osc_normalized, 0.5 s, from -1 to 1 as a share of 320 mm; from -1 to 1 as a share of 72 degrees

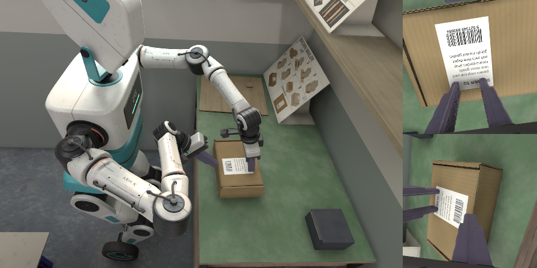R 439 -71 100, 69 10 -72, -71 -10 -70, 0. L 580 -53 91, 21 3 -98, -13 99 0, 35. Base. Camera 372 -629 897, 1 66 -75, 100 6 6

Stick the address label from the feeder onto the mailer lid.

[-0.023, -0.003, -0.100, -0.011, 0.072, 0.001, 1.00, 0.000, 0.000, 0.000, 0.000, 0.000, 0.000, 0.46, 0.000, 0.000, 0.000]
